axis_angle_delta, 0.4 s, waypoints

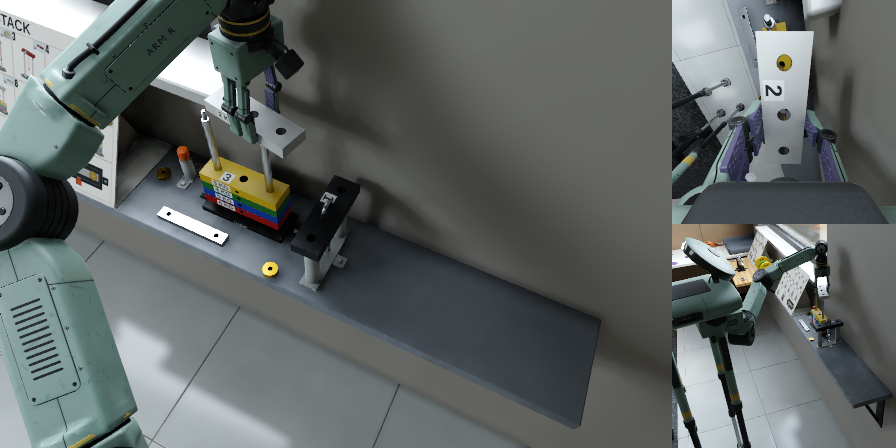R 750 87 288, -1 -1 -100, 94 -35 -1, 50. Base. Camera 262 -176 806, 54 15 -83, 30 -95 2

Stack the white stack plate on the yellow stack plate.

position: 1.0 4.3 -0.5; rotation: 0.04 -0.04 1.00 12.3; gripper: 3.9
base: 0.0 0.0 0.0
